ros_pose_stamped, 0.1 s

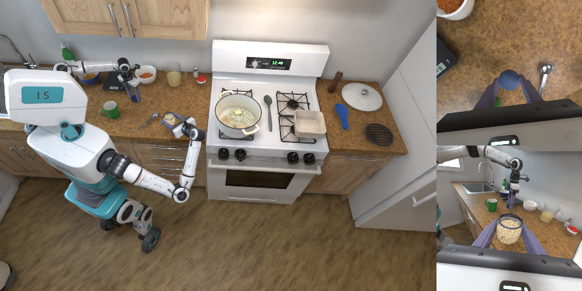R 439 -238 1128, 32 89 -34, 94 -34 0, 65. L 570 114 1010, 0 0 -100, -7 -100 0, 58. Base. Camera -267 -852 2216, 51 22 -83, 43 -90 2
right_pose: {position: {x: 0.4394, y: -0.2379, z: 1.1280}, orientation: {x: -0.668, y: -0.471, z: -0.471, w: 0.331}}
right_gripper: {position: 0.0652}
left_pose: {position: {x: 0.5696, y: 0.1139, z: 1.0101}, orientation: {x: -0.999, y: 0.034, z: 0.000, w: 0.001}}
left_gripper: {position: 0.0576}
base: {forward: 0.0000, left: 0.0000, turn_left: 0.000}

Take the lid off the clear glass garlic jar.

right_pose: {position: {x: 0.4397, y: -0.2387, z: 1.1279}, orientation: {x: -0.668, y: -0.471, z: -0.471, w: 0.332}}
right_gripper: {position: 0.0552}
left_pose: {position: {x: 0.5694, y: 0.1129, z: 0.9641}, orientation: {x: -0.994, y: 0.107, z: 0.000, w: 0.001}}
left_gripper: {position: 0.0476}
